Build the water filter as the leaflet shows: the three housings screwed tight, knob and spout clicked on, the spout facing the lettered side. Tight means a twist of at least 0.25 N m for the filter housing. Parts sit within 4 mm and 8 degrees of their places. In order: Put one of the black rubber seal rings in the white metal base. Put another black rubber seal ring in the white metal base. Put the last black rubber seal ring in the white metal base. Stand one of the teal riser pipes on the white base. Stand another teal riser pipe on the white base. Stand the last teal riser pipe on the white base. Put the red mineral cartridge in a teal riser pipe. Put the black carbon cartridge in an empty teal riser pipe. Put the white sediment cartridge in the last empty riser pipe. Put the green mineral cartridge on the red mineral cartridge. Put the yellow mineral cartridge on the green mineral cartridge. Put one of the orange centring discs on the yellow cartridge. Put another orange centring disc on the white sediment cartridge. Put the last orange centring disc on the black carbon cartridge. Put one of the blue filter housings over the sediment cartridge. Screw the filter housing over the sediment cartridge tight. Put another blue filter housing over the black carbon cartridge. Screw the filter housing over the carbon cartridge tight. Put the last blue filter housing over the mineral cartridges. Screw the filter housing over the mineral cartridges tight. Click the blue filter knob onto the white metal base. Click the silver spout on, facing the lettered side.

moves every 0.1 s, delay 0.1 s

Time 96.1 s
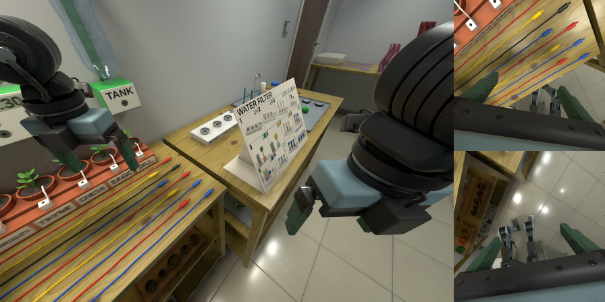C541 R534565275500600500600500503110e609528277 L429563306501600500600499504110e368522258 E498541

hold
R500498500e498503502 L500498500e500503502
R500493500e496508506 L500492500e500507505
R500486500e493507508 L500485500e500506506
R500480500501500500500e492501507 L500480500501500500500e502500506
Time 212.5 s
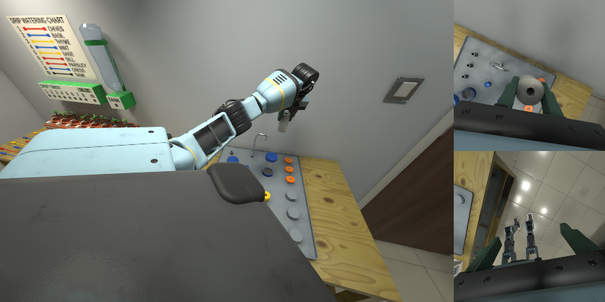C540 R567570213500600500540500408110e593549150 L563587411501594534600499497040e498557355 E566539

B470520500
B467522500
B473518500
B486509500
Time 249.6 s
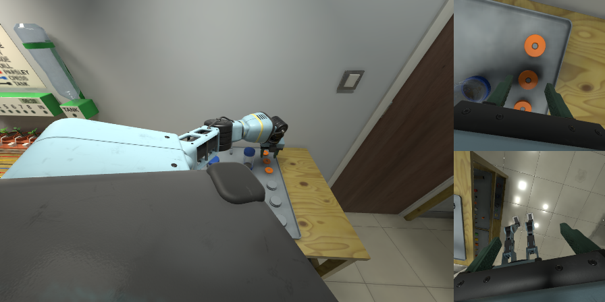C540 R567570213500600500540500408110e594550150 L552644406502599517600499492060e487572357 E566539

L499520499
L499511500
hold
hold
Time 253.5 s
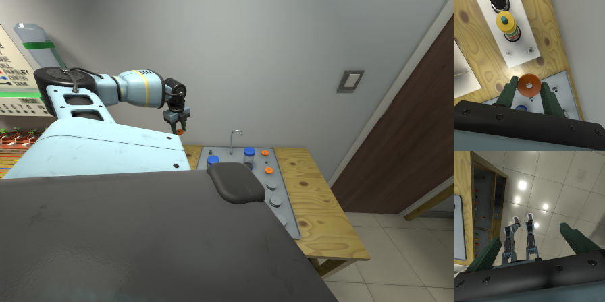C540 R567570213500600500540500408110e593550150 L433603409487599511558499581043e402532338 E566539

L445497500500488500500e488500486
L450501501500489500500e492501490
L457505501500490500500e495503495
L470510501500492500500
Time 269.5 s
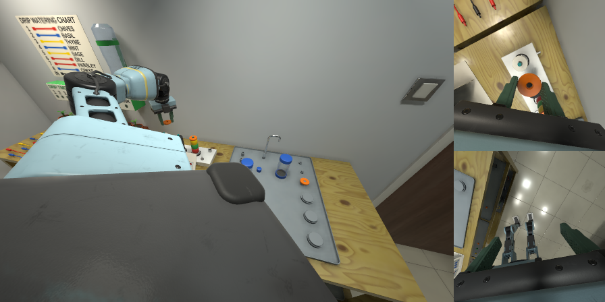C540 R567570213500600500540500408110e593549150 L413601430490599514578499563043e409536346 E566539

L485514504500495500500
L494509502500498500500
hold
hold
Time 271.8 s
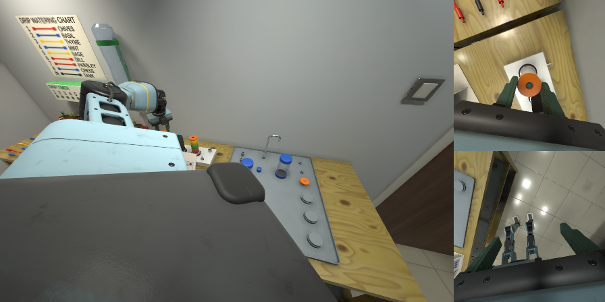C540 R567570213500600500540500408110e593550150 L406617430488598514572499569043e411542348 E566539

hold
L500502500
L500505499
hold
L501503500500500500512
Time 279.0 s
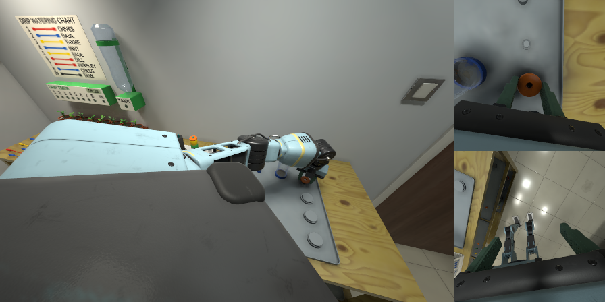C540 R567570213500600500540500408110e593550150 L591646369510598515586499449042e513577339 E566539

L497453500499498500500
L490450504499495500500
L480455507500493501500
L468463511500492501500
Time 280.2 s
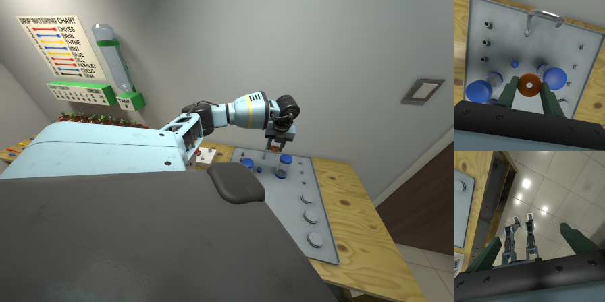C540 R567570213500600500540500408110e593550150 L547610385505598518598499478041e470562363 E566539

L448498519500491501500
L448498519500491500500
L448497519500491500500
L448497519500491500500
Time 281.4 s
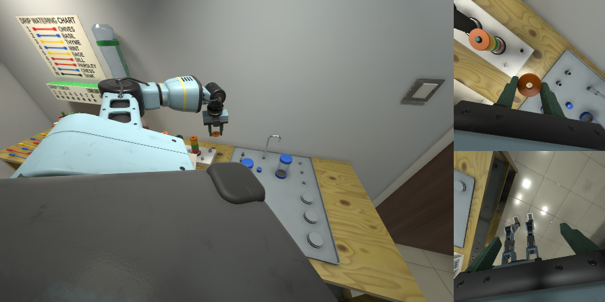C540 R567570213500600500540500408110e593550150 L478606411497598518598499519041e421541354 E566539

L448498518500491500500
L448498518500491500500
L449497519501491500500
L448498519501491500500
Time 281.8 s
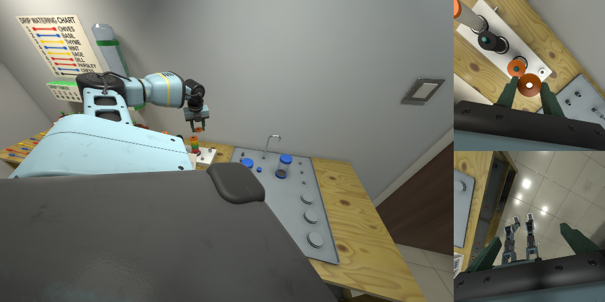C540 R567570213500600500540500408110e593550150 L455605419495598517594499533041e413537349 E566539

L449499519500491500500e493500494
L454502517500492500500e497504499
L460507515500493501500e500506501
L472512510500495501500e502505502
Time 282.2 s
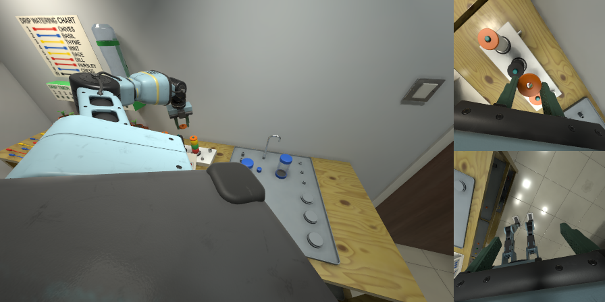C540 R567570213500600500540500408110e594550150 L434606427493598517589498545041e411536347 E566539

L485514506501497500500
L493510502
hold
hold
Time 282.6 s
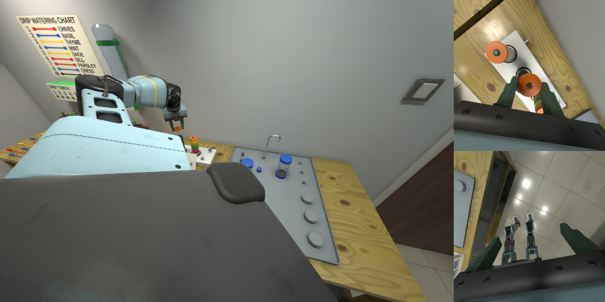C540 R567570213500600500540500408110e593550150 L428610429492598517588498548041e411538348 E566539

hold
L502507491499500501500
L502513484
L501512487499499500500
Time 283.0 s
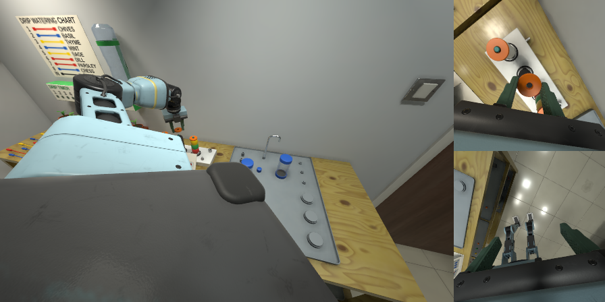C540 R567570213500600500540500408110e593550150 L428612427492598516588499548041e411538347 E566539

L500508495
L500506499
L501506501
L500505501
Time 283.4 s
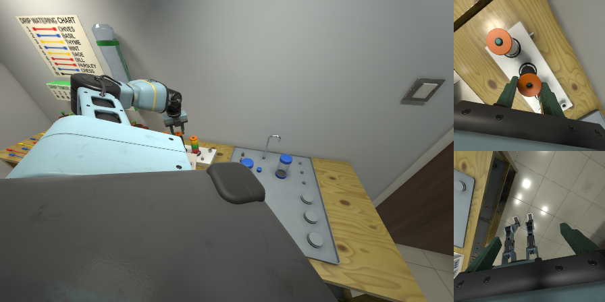C540 R567570213500600500540500408110e593550150 L428616425492598516587500549041e410537346 E566539

L500505500
hold
hold
hold
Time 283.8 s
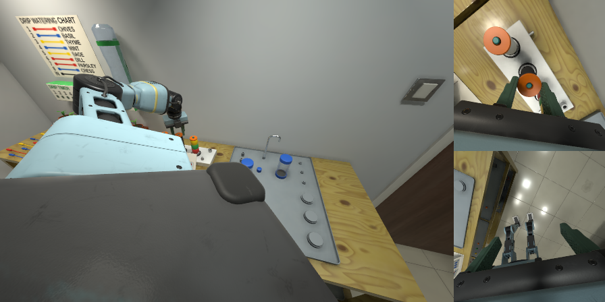C540 R567570213500600500540500408110e593550150 L428618425492598516587500549041e410538347 E566539

L499502500
L499504499
L500504499
L500503500500501500513
hold
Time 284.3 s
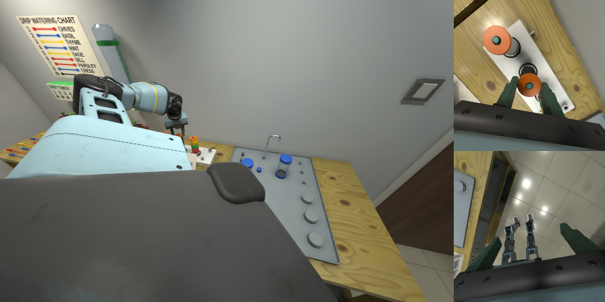C540 R567570213500600500540500408110e593550150 L428619424492598516587500549041e410538347 E566539

L500501500500500500500
hold
hold
hold
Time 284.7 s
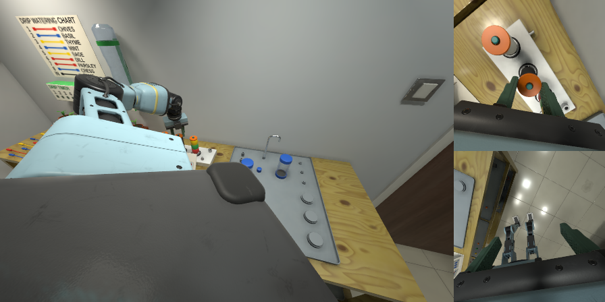C540 R567570213500600500540500408110e593550150 L428619424492598516588500548042e410538347 E566539

hold
hold
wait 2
L500488500
L501477500
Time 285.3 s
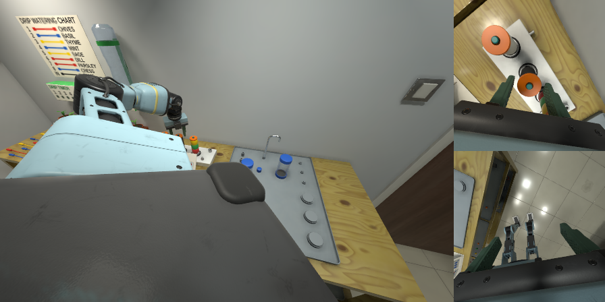C540 R567570213500600500540500408110e593550150 L428619424492598516588500548054e410538347 E566539

L500474500
L501479500
L501488500
L500496500
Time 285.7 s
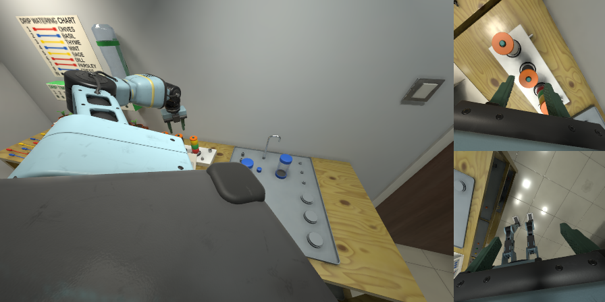C540 R567570213500600500540500408110e593550150 L429609424492598516588500548054e409535345 E566539

hold
hold
hold
Le503495501
Le505490502
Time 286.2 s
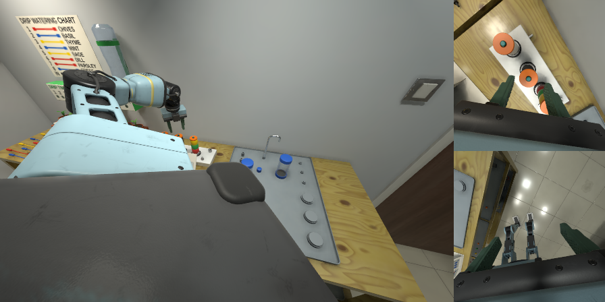C540 R567570213500600500540500408110e593550150 L428609424492598516588500548054e409535345 E566539

Le506488502
Le507487502
L500500500e508488502
Le508488502
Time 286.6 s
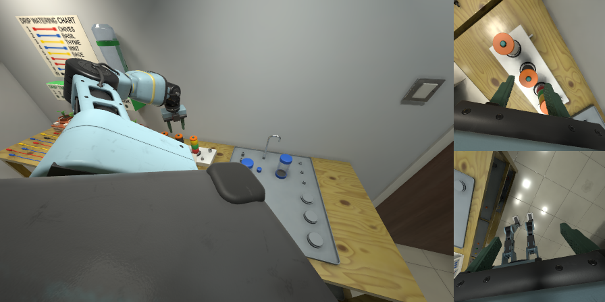C540 R567570213500600500540500408110e593550150 L428609424492598516587500548054e411530346 E566539

Le509488503
Le509488502
Le509489502
Le508491502
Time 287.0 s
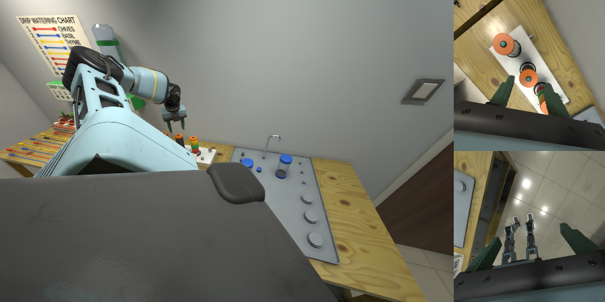C540 R567570213500600500540500408110e593550150 L428609424492598516588500548054e415524347 E566539

hold
L500500500
hold
hold
L509493497500499500522
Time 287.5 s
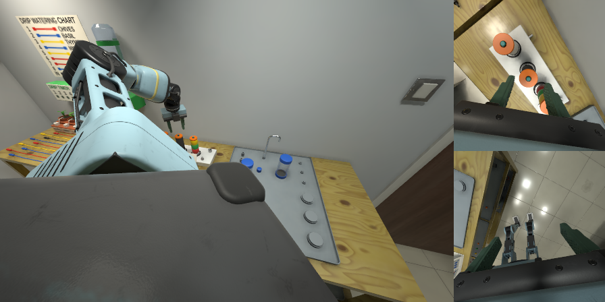C540 R567570213500600500540500408110e593550150 L428609424492598516588500548054e417522347 E566539

L521486494499497500500
L534486490499496499500
L545490487499495499500
L550493485498495499500
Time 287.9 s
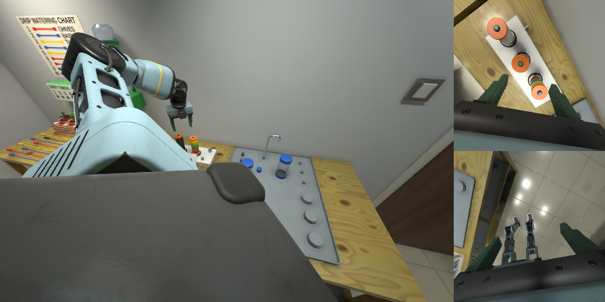C540 R567570213500600500540500408110e593550150 L440604421492599514585499552076e419519347 E566539

L551494485498495499500
L551495485498495499500
L551495485498495499500
L550495485499494498500
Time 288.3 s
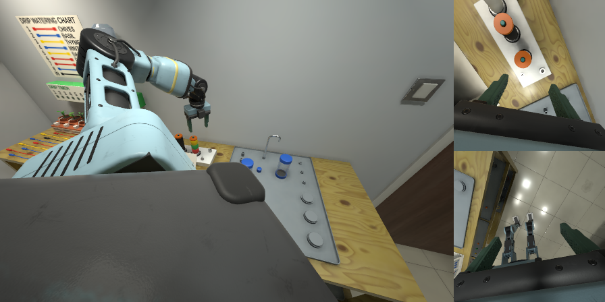C540 R567570213500600500540500408110e593550150 L462601414492599511581500559076e424517349 E566539

L550495485499494498500
L551495485498495498500
L551495485499495499500
L550495485499495499500
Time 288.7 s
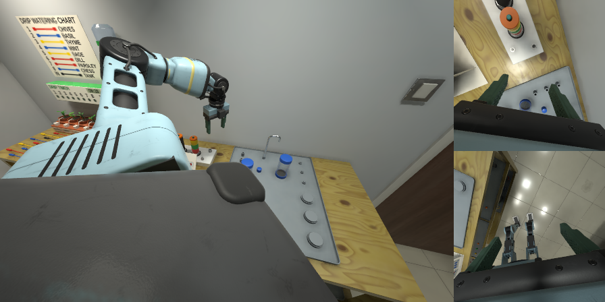C540 R567570213500600500540500408110e593550150 L484599407493599508575500566076e431521354 E566539

L550495486499495498500e527504510
L550494486499495498500e535493507
L551493485499495498500e540487504
L552494485499496498500e543485501
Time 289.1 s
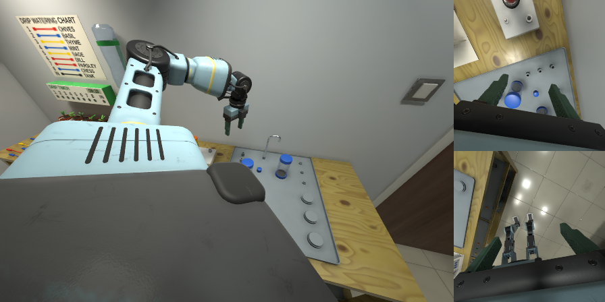C540 R567570213500600500540500408110e593550150 L506596401494600506570500572076e444522358 E566539

L553494485499496497500
L553496485499495497500
L552497485499495498500
L552499485499495498500
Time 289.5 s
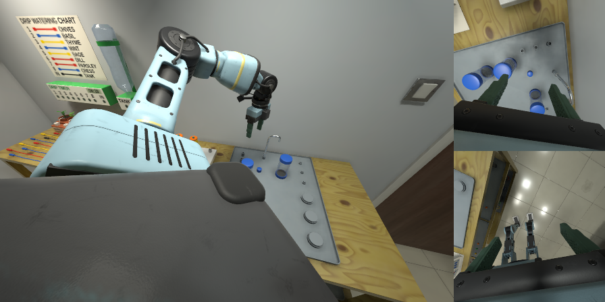C540 R567570213500600500540500408110e594550150 L529595394496600503564500577076e463516358 E566539

L551503485499495498500
L551508485499495498500
L550512486499495498500
L544520487499495498500e537521494
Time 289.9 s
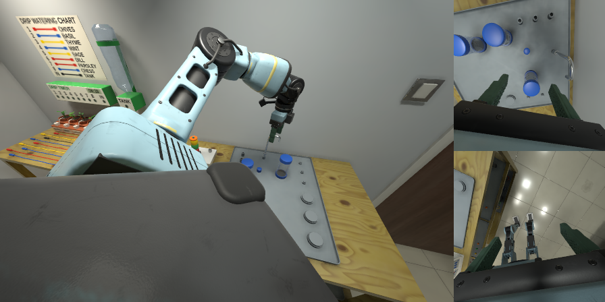C540 R567570213500600500540500408110e594550150 L551597387498600501558500582076e484517354 E566539

Re500501501 L537528489499495497500e530526496
L524535493499496498500e523525497
L514536497500497498500e515521498
L505533499
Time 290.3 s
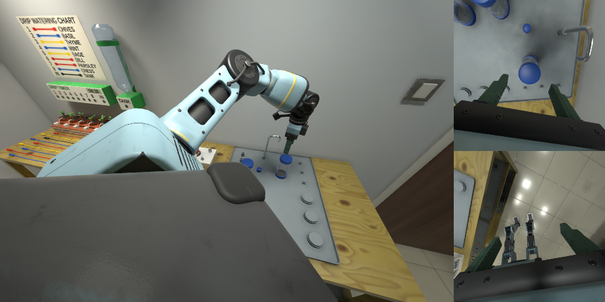C540 R567570213500600500540500408110e593550150 L565610383500600499552501585076e499527352 E566539

L501523500
L500512501
hold
L500500500
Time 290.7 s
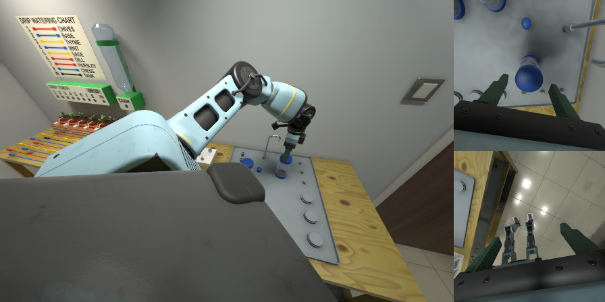C540 R567570213500600500540500408110e593550150 L566619383501600500551500586076e502533352 E566539

hold
L499501500
L500508500
L500518500
L500523500
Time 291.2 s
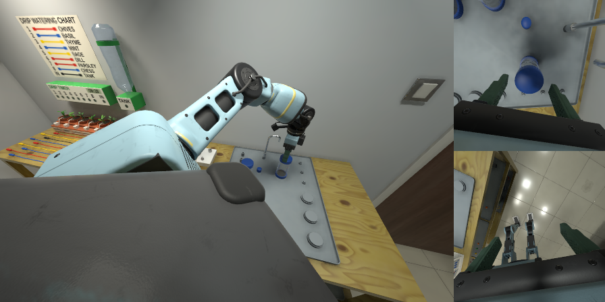C540 R567570213500600500540500408110e594550150 L566621383501600500551500586076e502533352 E566539

L500523500
L500519499
L500513499
L500507500
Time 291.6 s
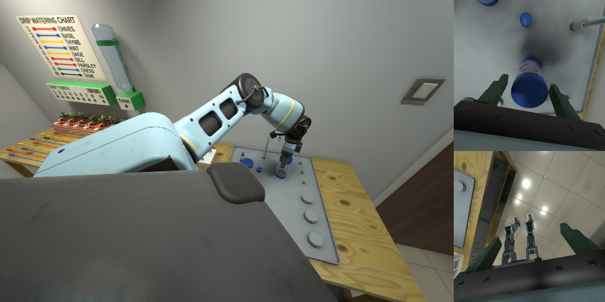C540 R567570213500600500540500408110e593550150 L566630382501600500551500586076e504539351 E566539

hold
L500500500
L500499500499499500473
hold
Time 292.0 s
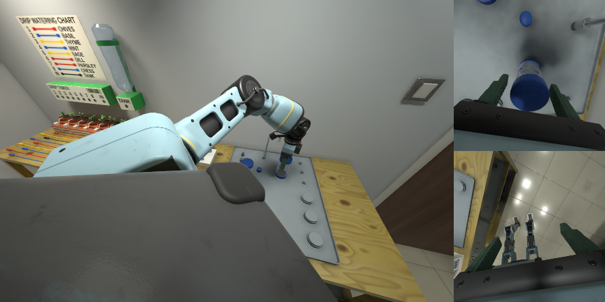C540 R567570213500600500540500408110e593550150 L566631382501600500551500586076e504540351 E566539

L500500500500500500500
hold
hold
hold
L500486500500500500492
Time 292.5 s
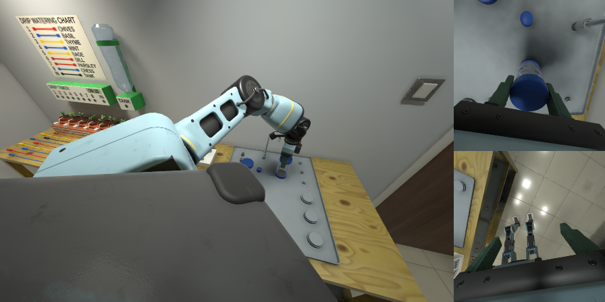C540 R567570213500600500540500408110e593550150 L566631382501600499551500586057e504540351 E566539

L500472500
L500467500
L500472500500500501500
L500483500
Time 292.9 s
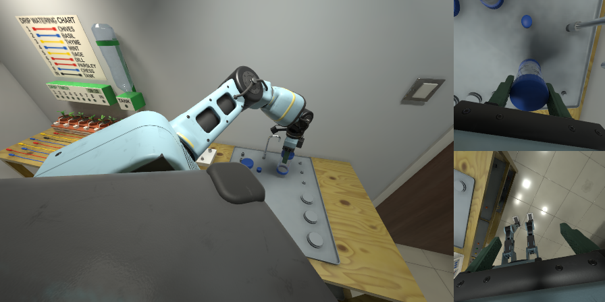C540 R567570213500600500540500408110e594550150 L566622382501600499551500586057e502534352 E566539

hold
hold
hold
hold
B494505500
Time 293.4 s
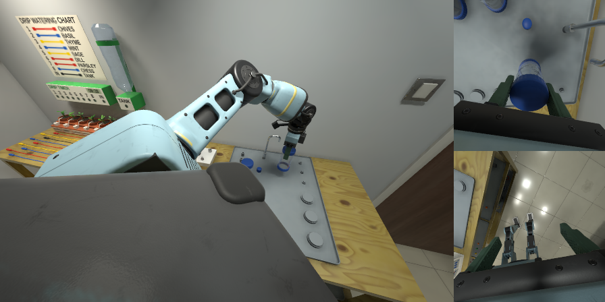C540 R567570213500600500540500408110e593550150 L566618382501600499551500586057e502532351 E566539

B484513501
B474521501
B467526502
B465528502
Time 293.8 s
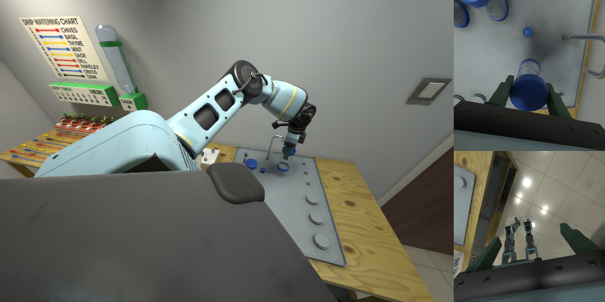C540 R567570213499600500540500408110e592550150 L565618383500600499551501586057e501532352 E566539

B467526502
B473522501
B482514501
B492506500
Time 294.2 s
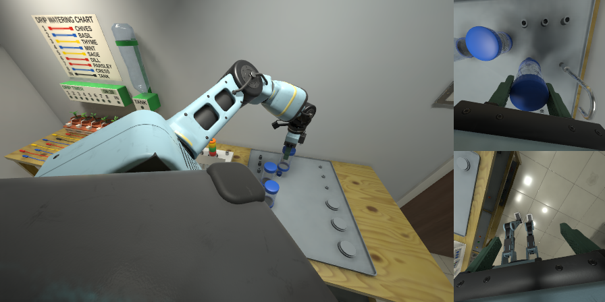C540 R567570213500600500540500408110e594550150 L566618382501600499551500586057e502532351 E566539

hold
hold
hold
hold
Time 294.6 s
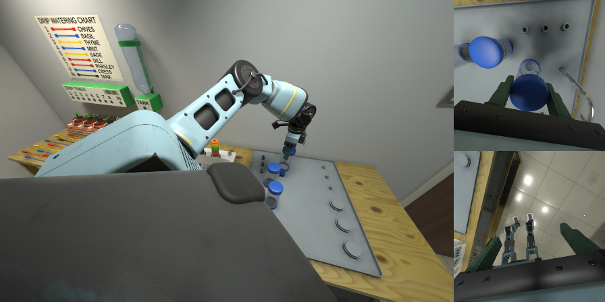C540 R567570213500600500540500408110e593550150 L566618382501600499551500586057e501532351 E566539

hold
hold
hold
L492492503500497500500
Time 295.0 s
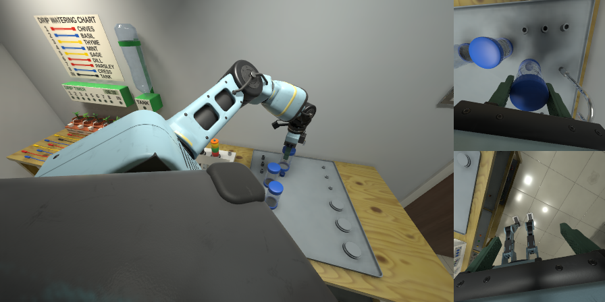C540 R567570213500600500540500408110e594550150 L566618382501600499551500586057e502532351 E566539

L480483506500493500500
L467480510500490500500
L457483512500488500500
L453485514500487500500
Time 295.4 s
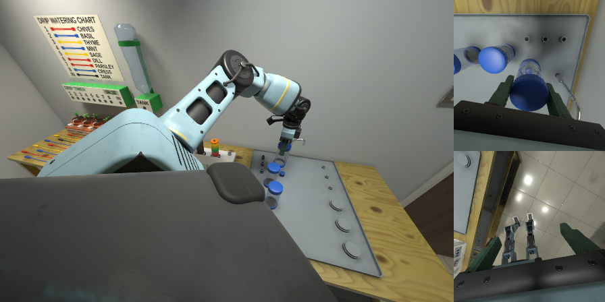C540 R567570213500600500540500408110e593550150 L558612385501600500543500590057e494526354 E566539

L452485515500486500500
L452485515500486501500
L452485515499487501500
L451485515500487500500
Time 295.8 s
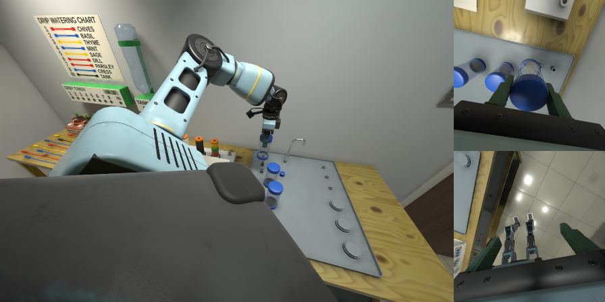C540 R567570213500600500540500408110e593550150 L537605391501600500523500597057e474519358 E566539

L451486515500487500500
L452486514500487501500
L452485515500486501500
L452485515500486501500
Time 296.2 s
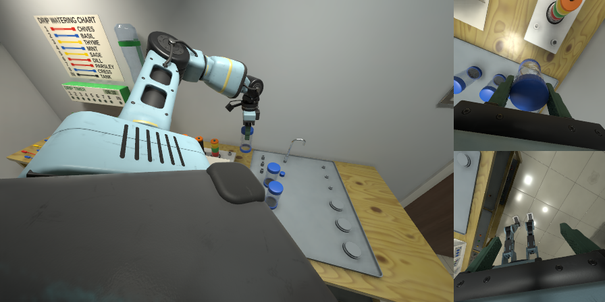C540 R567570213500600500540500408110e594550150 L516599398502600500504500600057e454519358 E566539

L451485515500487500500
L451485515500487500500
L451485515500486501500
L450485515500486501500
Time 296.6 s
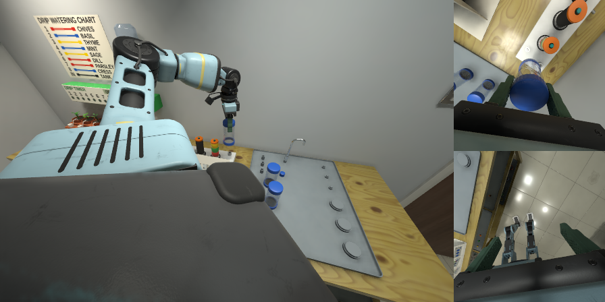C540 R567570213500600500540500408110e594550150 L495593404502600500483501599057e436520355 E566539

L450484515500486501500
L451484515500487501500
L451484515500487501500
L451486515500486500500
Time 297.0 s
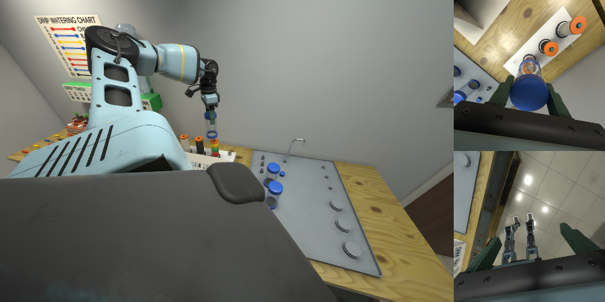C540 R567570213500600500540500408110e593550150 L473586411502600500463501593057e428515350 E566539

L451488515500487500500
L451491515501487500500
L452496515501487501500
L457505513500488501500
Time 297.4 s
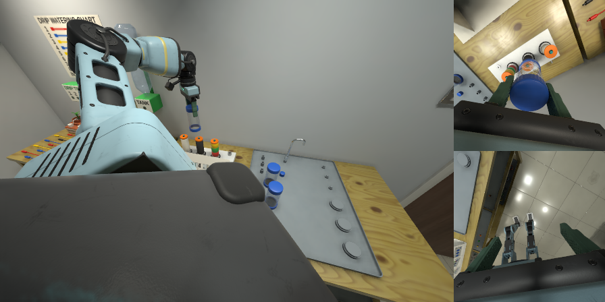C540 R567570213500600500540500408110e593550150 L452581418502600500445501584057e422514346 E566539

L466513510500490500500
L479518507500492500500
L490517503500495500500
L497511501500498501500
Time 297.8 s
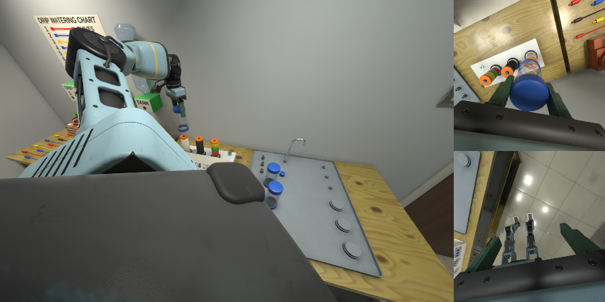C540 R567570213500600500540500408110e594550150 L437586422502600501433501574057e421518347 E566539

hold
hold
hold
hold
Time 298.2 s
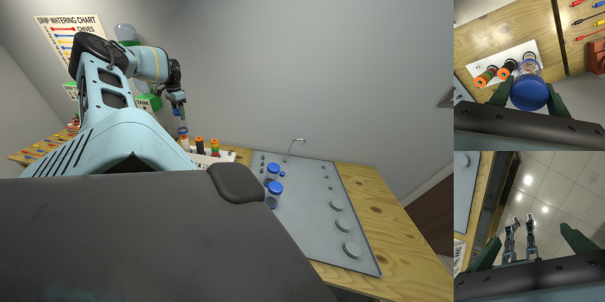C540 R567570213500600500540500408110e593550150 L436589423501600501431500573057e421519348 E566539

L500507499500500499500
L500514499
L500514499
L500509500
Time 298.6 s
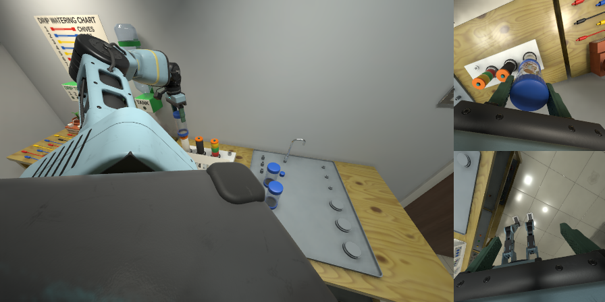C540 R567570213500600500540500408110e593550150 L436593422502600501431501573057e420520348 E566539

L500508500
L500508500
L500508500
L500507500
